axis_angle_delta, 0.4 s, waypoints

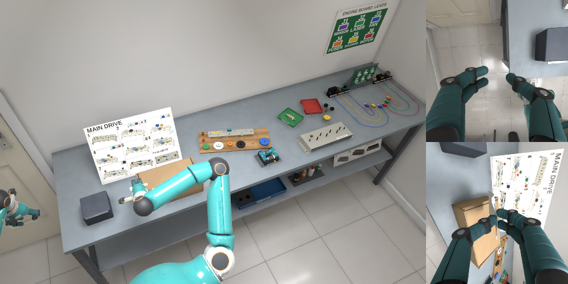R 498 -36 210, 78 -1 -62, 62 -2 78, 0, tips 0 -7 145, 12 6 146, -12 6 146. L 517 395 218, 23 0 -97, -11 -99 -3, 30, tips 0 24 145, 12 -23 146, -12 -23 147. Base. Camera -286 -31 1345, 60 -26 -76, -39 -92 1

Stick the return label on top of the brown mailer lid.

right position: 0.1 0.0 -0.1; rotation: -0.29 0.43 0.86 0.3; thumb: 0.0 0.6 -0.3; index: 0.0 -0.5 -0.2; middle: 0.0 -0.6 -0.2
left position: 0.0 0.0 0.0; rotation: -0.80 -0.15 -0.59 0.5; gripper: 3.0; thumb: 0.0 0.0 0.0; index: 0.0 -0.1 0.0; middle: 0.0 0.0 0.0
base: 2.2 -5.5 0.1
